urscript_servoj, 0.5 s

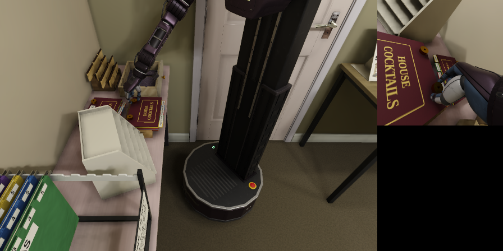R joints 3 45 -39 79 16 -24 39, 400 -292 815, 0 0 -100, 100 6 0, 15, tips 13 20 105, 13 59 106, 5 36 62, -8 34 55, -18 33 50. Torso joints 870. Base. Camera 687 509 1466, -43 -56 -70, -81 58 3
servoj([0.0462, 0.7871, -0.6872, 1.3867, 0.2838, -0.4273, 0.6873])
rq_move(207)
set_thumb([0.013, 0.020, 0.105])
set_index([0.013, 0.059, 0.106])
set_middle([0.005, 0.036, 0.062])
set_ring([-0.008, 0.034, 0.055])
set_little([-0.018, 0.033, 0.050])
set_torso([0.870])
set_base([0.000, 0.000, 0.0000])

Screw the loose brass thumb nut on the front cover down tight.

servoj([-0.0620, 0.4316, -0.2994, 1.4475, -0.2164, -0.9338, 1.1904])
rq_move(255)
set_thumb([0.013, 0.026, 0.103])
set_index([0.013, 0.054, 0.104])
set_middle([0.005, 0.037, 0.062])
set_little([-0.018, 0.032, 0.050])
set_base([0.000, 0.000, -0.0002])
